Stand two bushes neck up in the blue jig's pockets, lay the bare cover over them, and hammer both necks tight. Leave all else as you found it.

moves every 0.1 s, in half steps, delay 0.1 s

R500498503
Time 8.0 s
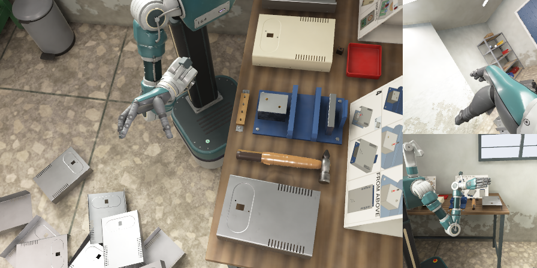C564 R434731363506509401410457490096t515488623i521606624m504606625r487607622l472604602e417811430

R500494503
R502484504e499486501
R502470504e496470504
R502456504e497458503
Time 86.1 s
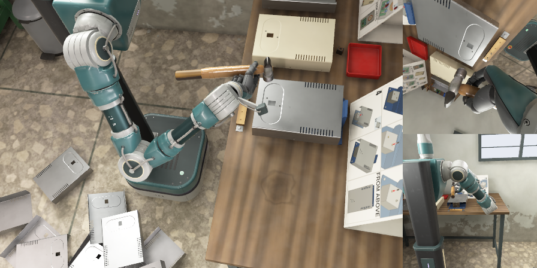C564 R505755425540501592500600499017t515532623i522565626m505561625r490543556l478542551e417771362

Rt503528488i498477491m501484492
hold
R499496499496502502500
R501492493486506504500m498485493
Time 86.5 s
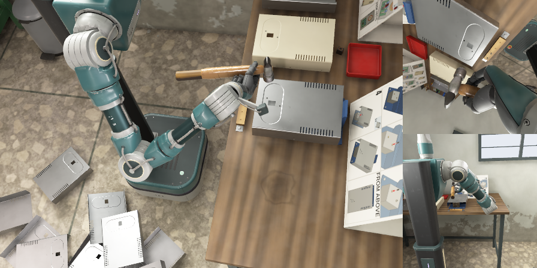C564 R505755425539501592500600499015t515532623i523564626m508561625r490543556l478542551e417771362

R501536490482508505500t502527489i498478491m498485493
R501656499489506506500t500513495i498483493m499494499
R497706503t502516493i498488496m499492497
R494526503t502518492i497488496m499491497
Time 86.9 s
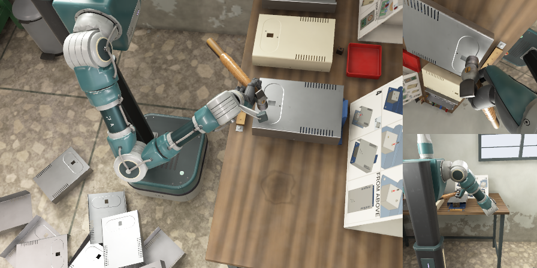C564 R506777424543510590495599491000t517547619i523554623m506550621r490543556l478542551e413772362

R497320497t503520490i498487495m499491496
R500316500i498485494m499488494
R494422503497500500500t501519490i496482493
Rm500494497
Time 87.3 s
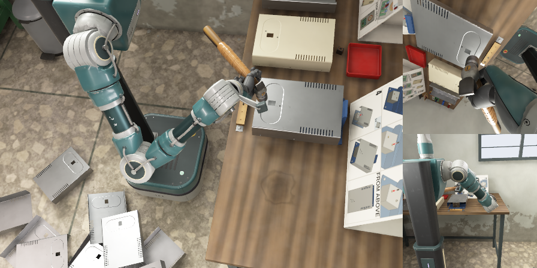C564 R506755423543510590495599491000t517549619i525554624m504545620r490543556l478542551e419769360

Rt502519490
hold
Rt501521489i493483492m498494498
R504498517496494504500
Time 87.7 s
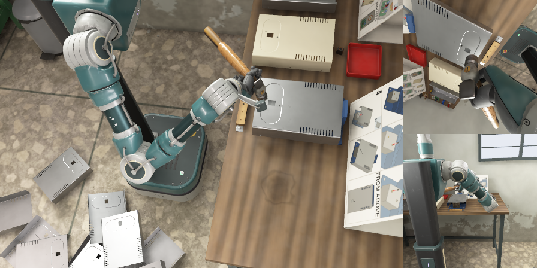C564 R505755423543510590496600491000t518548619i526552624m506544620r490543556l478542551e420769360

R512500543491484510500i493482492
R520504564488476516500t502522488i495479490
R522504571487474518500
R517566559489478515500
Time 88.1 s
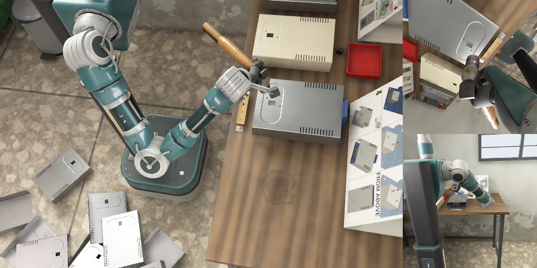C564 R508756433530518594489598485000t518548620i524553625m506544621r490543556l478542551e430767363

R509694532
R496674507497498503500
R491446495m499495498
R497310492i495483492m498493495
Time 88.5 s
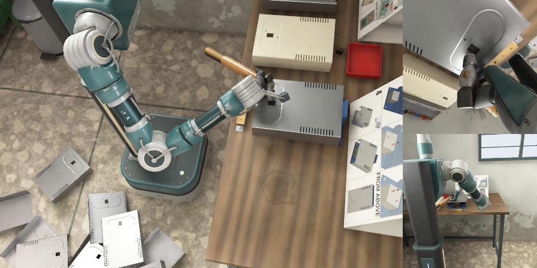C564 R509781439522522595486597480000t518547620i524552625m506544621r490544556l478542551e429772369

R500358500m499492495
R496460504i495483492m500491494
Rm499492495
hold
